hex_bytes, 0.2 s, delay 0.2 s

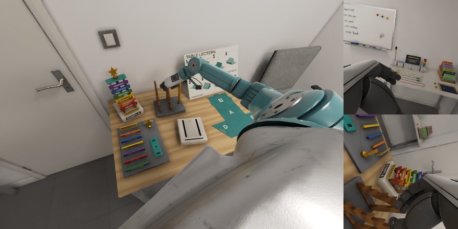R -13 487 589, -15 85 51, -96 0 -29, 18, tips 16 31 123, 21 63 124, 4 66 125. L -593 135 -139, -61 64 46, 63 4 77, 96, tips 15 12 123, 21 -106 124, 4 -106 125. Base. Head -42 51. Camera 1479, 0 77 63, 100 0 0

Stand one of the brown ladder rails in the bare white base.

7FF7FB86381483D80FB67800800800800800800800800800800800800800800800000800800800800800800800800800800800800800800
